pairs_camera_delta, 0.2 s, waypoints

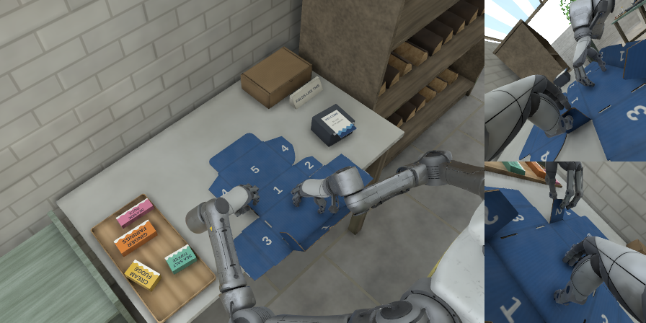R 229 155 1552, 8 61 79, -86 -35 36, 64, tips 13 14 134, 24 93 135, 6 95 135, -11 97 131. L 24 145 1512, 30 25 92, -65 76 0, 19, tips 17 -37 131, 24 -67 133, 6 -78 134, -11 -74 131. Base. Camera 2173, -4 -59 -81

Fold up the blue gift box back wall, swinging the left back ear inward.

R: position x=+4 y=+9 z=+11 rotation rx=-0.8 ry=+1.6 rz=-1.2 grip=+13 thumb thumb_x=-2 thumb_y=-10 thumb_z=-1 index index_x=+1 index_y=+5 index_z=+0 middle middle_x=+0 middle_y=+2 middle_z=+1 ring ring_x=+0 ring_y=+0 ring_z=+0 | L: position x=+12 y=-9 z=+1 rotation rx=-8.1 ry=-2.9 rz=+5.1 grip=-10 thumb thumb_x=-1 thumb_y=-7 thumb_z=-1 index index_x=+1 index_y=+3 index_z=+0 middle middle_x=+0 middle_y=+4 middle_z=+0 ring ring_x=+0 ring_y=+3 ring_z=+0 | base forward=+0 left=+0 turn_left=+0.0
